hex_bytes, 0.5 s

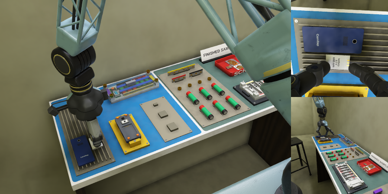R -203 626 618, 0 100 1, -40 -1 92, 33, tips 0 -29 176, 30 125 157, 0 27 178, -30 124 157. Base. Camera 670, -4 62 78, 100 7 0

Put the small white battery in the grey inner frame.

804802887800800800D778008438018008008008007BE801800800800800800800
